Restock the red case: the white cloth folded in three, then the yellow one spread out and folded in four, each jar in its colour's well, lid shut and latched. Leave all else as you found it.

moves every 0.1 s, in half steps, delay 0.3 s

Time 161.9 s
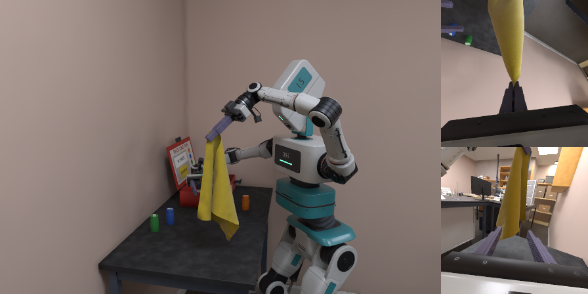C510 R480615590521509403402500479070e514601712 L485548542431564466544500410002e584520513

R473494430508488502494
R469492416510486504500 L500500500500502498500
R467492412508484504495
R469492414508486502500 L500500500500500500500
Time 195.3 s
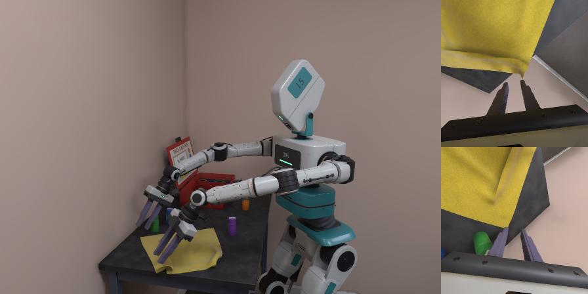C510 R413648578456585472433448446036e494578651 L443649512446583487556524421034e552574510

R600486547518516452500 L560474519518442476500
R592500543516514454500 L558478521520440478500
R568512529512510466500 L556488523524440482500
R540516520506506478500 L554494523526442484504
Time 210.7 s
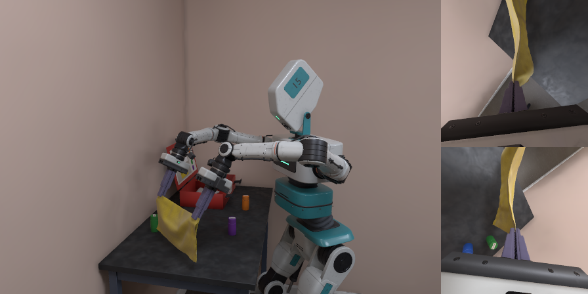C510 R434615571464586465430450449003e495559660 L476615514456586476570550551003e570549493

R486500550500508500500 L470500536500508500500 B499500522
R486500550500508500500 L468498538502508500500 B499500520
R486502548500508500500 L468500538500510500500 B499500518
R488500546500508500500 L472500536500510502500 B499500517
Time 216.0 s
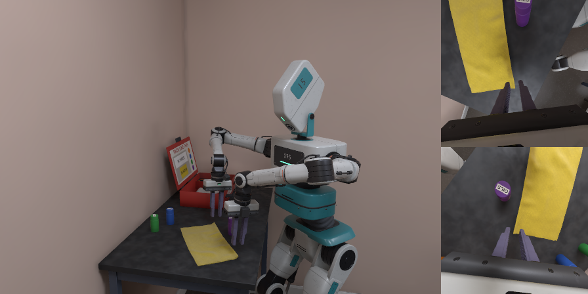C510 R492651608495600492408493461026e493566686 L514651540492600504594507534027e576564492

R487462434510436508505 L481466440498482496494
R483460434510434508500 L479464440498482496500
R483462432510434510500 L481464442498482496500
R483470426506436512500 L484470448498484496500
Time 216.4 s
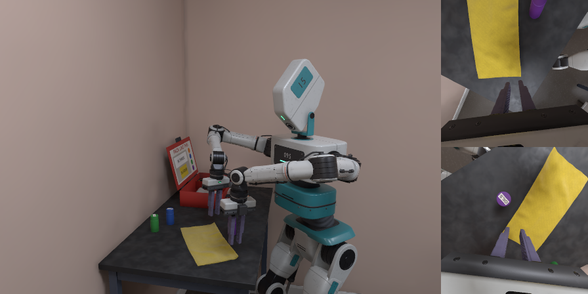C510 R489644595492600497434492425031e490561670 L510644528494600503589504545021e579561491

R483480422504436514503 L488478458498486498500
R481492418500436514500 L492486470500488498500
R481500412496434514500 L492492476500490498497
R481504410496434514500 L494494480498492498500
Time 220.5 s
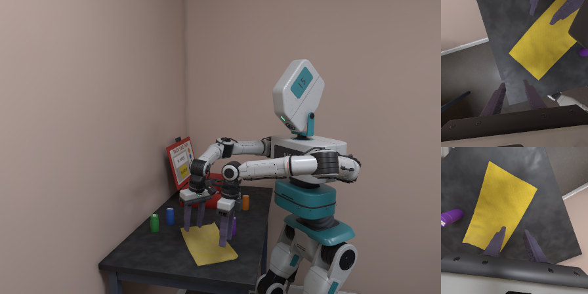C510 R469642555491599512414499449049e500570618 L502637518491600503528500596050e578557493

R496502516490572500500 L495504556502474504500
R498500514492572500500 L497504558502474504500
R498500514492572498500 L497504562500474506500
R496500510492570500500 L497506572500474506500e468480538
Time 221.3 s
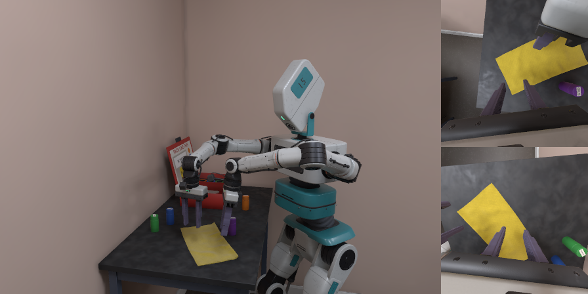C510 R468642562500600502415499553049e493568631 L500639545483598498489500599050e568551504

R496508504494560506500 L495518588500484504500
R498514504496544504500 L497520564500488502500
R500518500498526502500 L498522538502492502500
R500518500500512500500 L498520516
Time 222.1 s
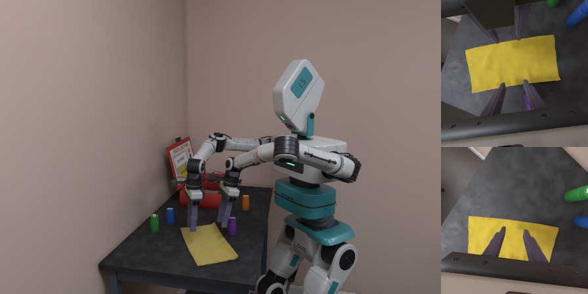C510 R467647563494600498470500595049e492568636 L499647574480598494469500595050e555553523

R502510500500512500500 L500508500
R504522500500526500500 L500520500
R506534500500540500500 L500534498
R506542498500548500500 L500544496
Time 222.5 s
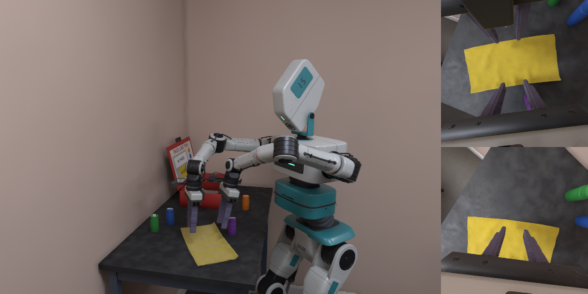C510 R467648563494600498471500596049e492568636 L499648574480598494469500595050e555553523

R506552498500536500500 L500550498e490520508
R504554500500520500500 L500552500
R500542500500510500500 L500540500
R500528500 L500528500
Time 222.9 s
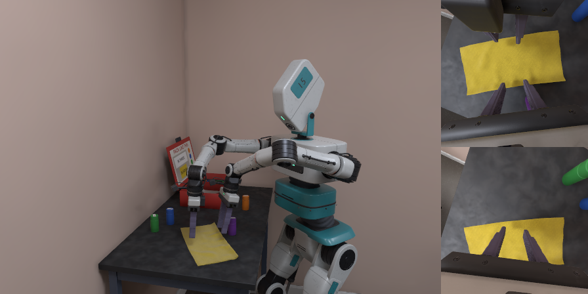C510 R468656563493600500500500600049e492572633 L499656573480598494469500595050e553558524

R500518498 L500516500
R500512500500500502489 L500510500500498500490
L498506498500498500490
R498508500500500500490 L498506498500500500490
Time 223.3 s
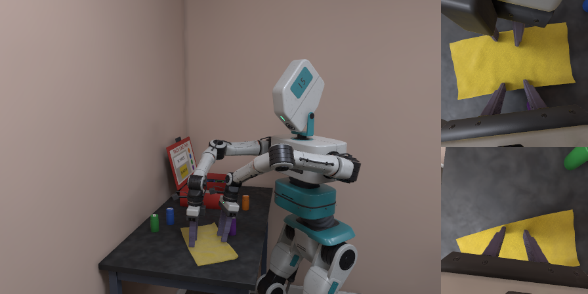C510 R468664563494600500507500600049e492576632 L499664573480598494469500595050e551561525

L500506500500500500490
R500508502500498500490 L502506500500500500490
R502508502502498500490 L502506500500500498490
R500508502502500498490 L502506500502500498490
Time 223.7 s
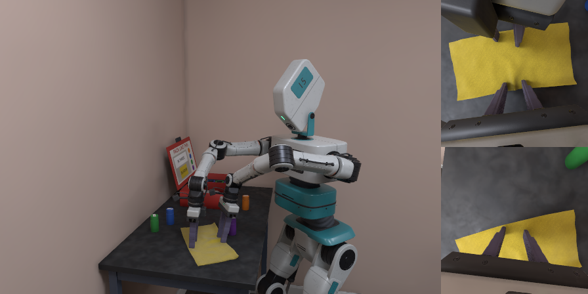C510 R468664563493600500507501600039e492576632 L498664573480598493469500595040e551561525

R500508502500500498490 L502506500502502500490
R500508502500500500490 L502506500500502500490
R500508502502500500490 L502506500500500498490
R500508502502500500490 L502506500500500498490
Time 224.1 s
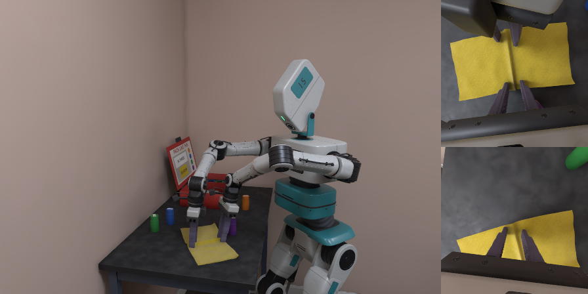C510 R468664563493600500507500600030e492576632 L498664573480598494468500595030e551561525

R500508502500500500490 L500506502500500500490
R500508504500498500493 L500506502500500500481
R500508504502498500494
R500508502502500500500
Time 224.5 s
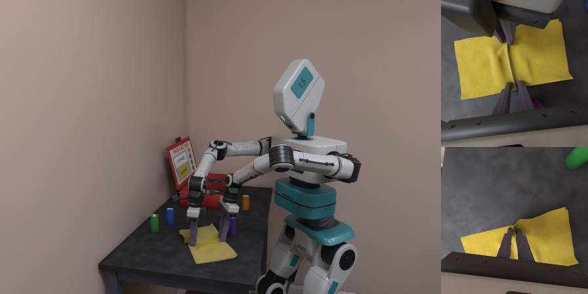C510 R468664562493600500507500600012e492576632 L498664573480598493469500595012e551561525

hold
hold
hold
hold
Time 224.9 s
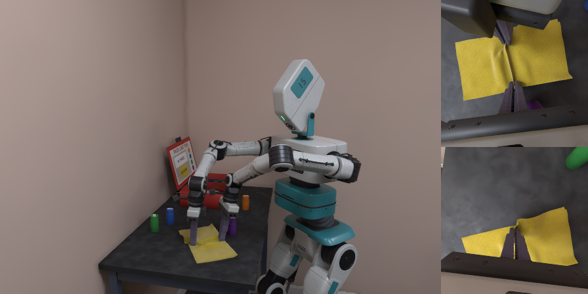C510 R468664563493600500507500600004e492576632 L498664573480598493469500595004e551561526

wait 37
R500504502 L502500500
R500494502 L502492500
R498474502498498500500 L502472500
R496448502496496500500 L500448500496502498500
R496416504492492498500 L500418498492506498500
R494394506488488498500e492444542 L500396496488508496500
R494378506486488498500e496440550 L500380496486510496500
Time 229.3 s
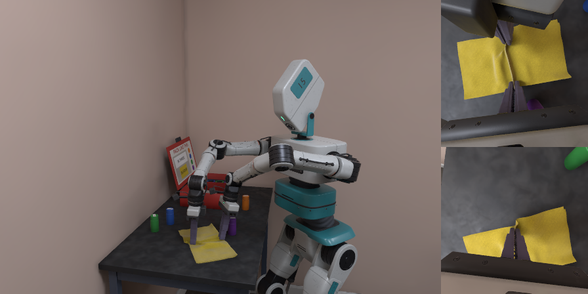C510 R468661563493600499506501600003e492573634 L498660573480598493469501595004e552558525

R494372506484486498500e498446548 L500374496484510496500
R494370508484486498500e502450546 L498372496484510496500
R494372508484486498500 L498376496484512494500
R492384510486492498500 L496386492484516496500
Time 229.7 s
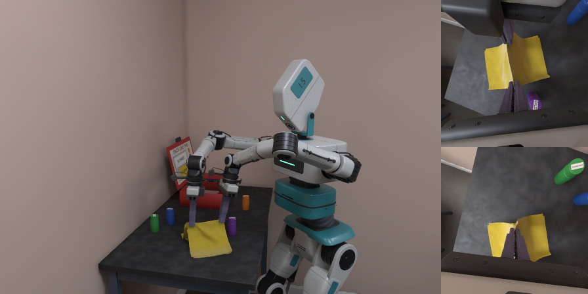C510 R467637564495599490498510599003e491561645 L498636572481597485476510596004e557545527

R490402514488504496500 L494404490486522498500
R488434522490522496500 L488434484488532498500
R482460530492538496500 L484460478492544500500
R482478532492546496500 L478478476494552502500
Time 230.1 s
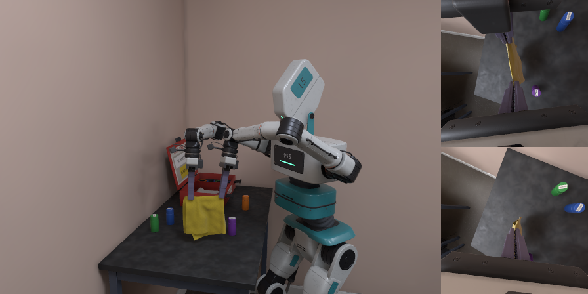C510 R466610566497597478491522597003e492552653 L498610571481595476487522597004e561535532

R486486534494552496500 L474486474494554502500
R488490534494554496500 L472490476494554502500
R490490532492552496500 L470490476494554504500
R494490532492550498500 L468490478494554504500e514510464
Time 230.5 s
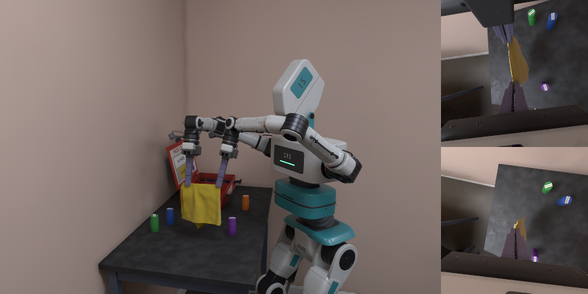C510 R462601573492596473520528594003e493549662 L494602566473594478520528594004e564535526

R498490530494548500500 L468488482496550504500
R500492522496536498500 L474492486498538504500
R500496512498524498500e508486510 L482496492498524504500
R498498506 L490498496498512502500
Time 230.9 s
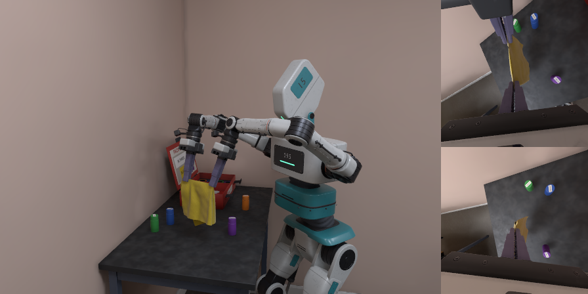C510 R461599580483594472555533577003e495547671 L487599561464592487555532577004e566537518

R500498502
R500500500500500500500
hold
hold
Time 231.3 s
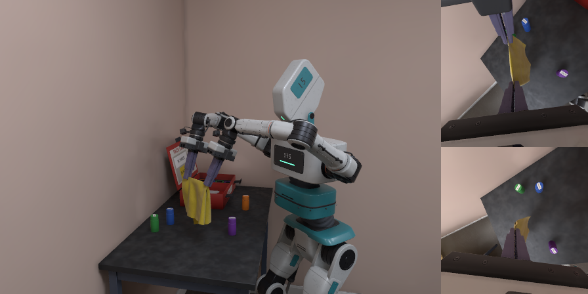C510 R460598583479594473566534567003e496545672 L484598560460591492566534567004e567539515

hold
hold
hold
hold
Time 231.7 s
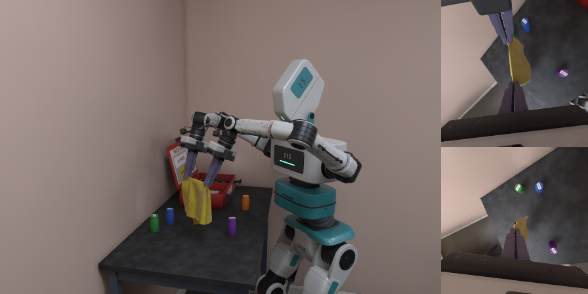C510 R461598582479594473566534567003e496545672 L484598560460591492565534567004e567539515

hold
hold
hold
hold
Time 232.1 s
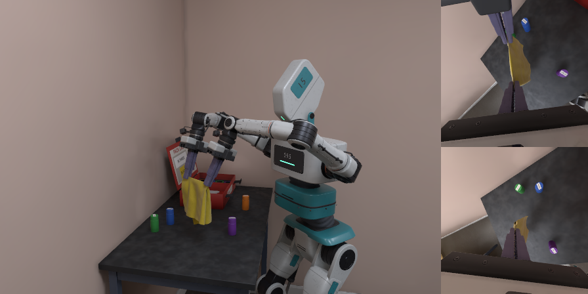C510 R461598582479594473566534567003e496545672 L484598560460591492565534567004e567539515

hold
hold
hold
hold
hold
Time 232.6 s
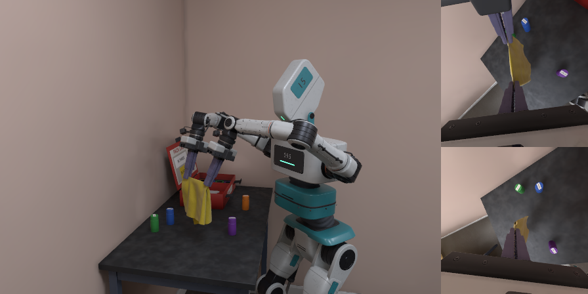C510 R461598582479594473566534567003e496545672 L484598560460591492565534567004e567539515

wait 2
R500502500494500506500 L500500500494500506500
R500502500486502514500 L500500500486500512500
R498500502476502524500 L500500500476500524500
R498500502466500532500 L500500500466500532500
R500500502462500536500 L500500500462500536500
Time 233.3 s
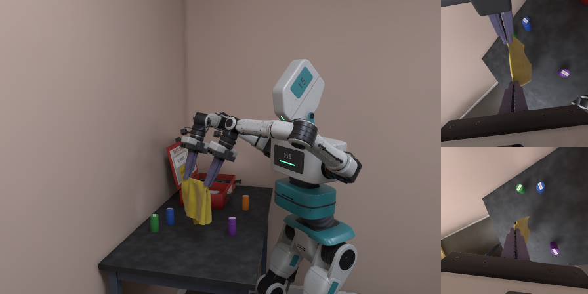C510 R460598582474591469564540565003e496546676 L484598560456589487564541566004e567537516

R500498502464500534500 L500498500464500534500
R502498500472498526500 L502498500472500526500
R502498498482498518500 L502500500482500516500
R500500498492500510500 L500500500490500508500
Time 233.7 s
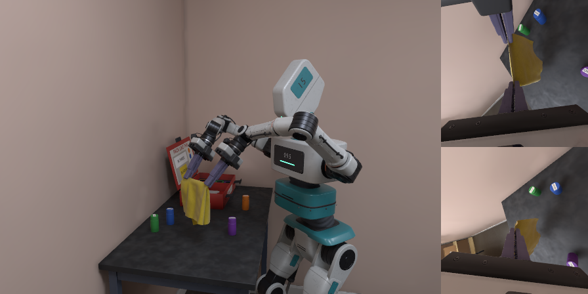C510 R460598583453571447550571550003e499553693 L484598560435569467549571551004e568531523

L500500498
hold
hold
hold
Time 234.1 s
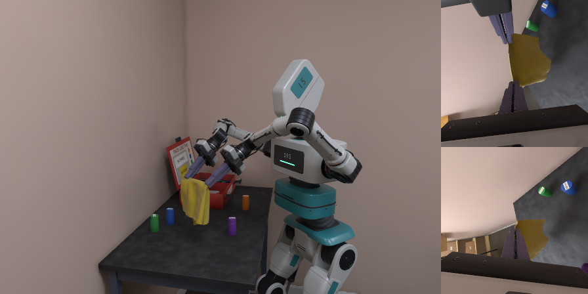C510 R461598582447561441543579544003e500556697 L484598560430560461543579544004e568529527

hold
hold
hold
hold
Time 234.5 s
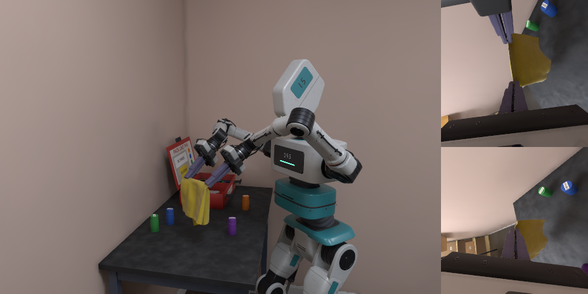C510 R461598582447562442543579544003e500556697 L484598560430560461543579544004e568529527

hold
hold
hold
R500504500502498494500
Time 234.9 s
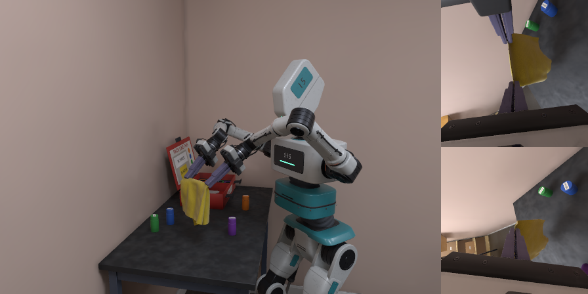C510 R461598582447562442543579544003e500556697 L484598560430560461543579544004e568529527

R500510500506496486500
R500516500512490474500e496488484
R502522498516486464500e492484474
R502526496516486458500 L500500500
R504532496516486454500
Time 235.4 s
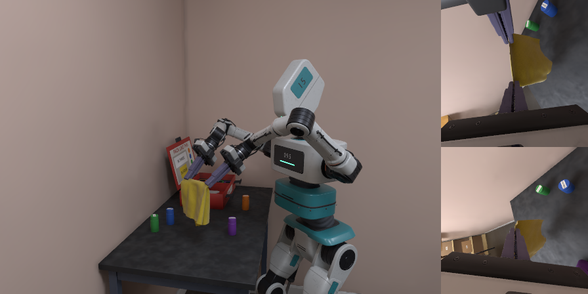C510 R461600582457570443550571550003e500555695 L484598560430560461543579544004e568529527

R508534494512484452500
R510534492508484450500
R512536490504486450500
R512540488500488450500
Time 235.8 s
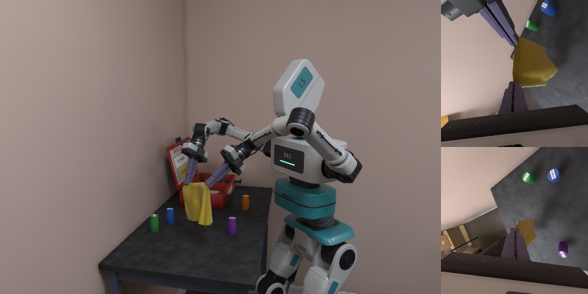C510 R462607581490585449563545563003e495555686 L484598560430560461543579544004e568529527

R516542486494490450500
R518540484490492452500
R518538482486494458500
R516534482484496464500
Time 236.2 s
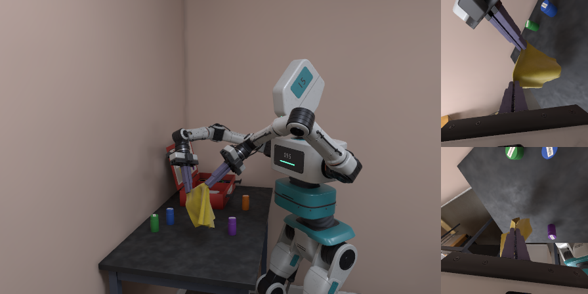C510 R465615579529581449569519570003e490564674 L484598560430560461543579544004e568529527

R512524488488498476500
R508516492492500486500
R504510496496500494500
R500508500500500498500
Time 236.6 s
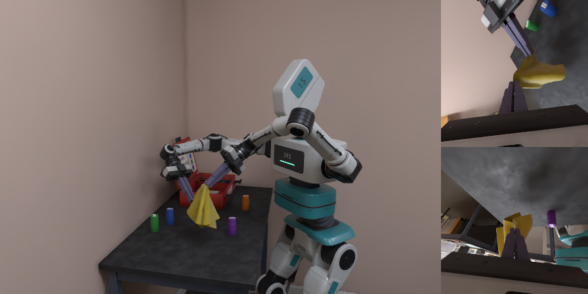C510 R468621575551564443570508571003e487575666 L484598560430560461544578544004e567529527

R498504500
hold
hold
hold
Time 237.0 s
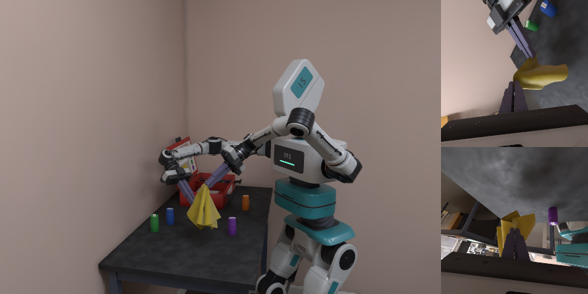C510 R469622574554561441570507571003e487578665 L484598560431560461544578544004e567529527

hold
hold
R490510512 L492504508504500498500
R480520520 L482514518510500492500
R468534532504500504500 L470530528518500482500
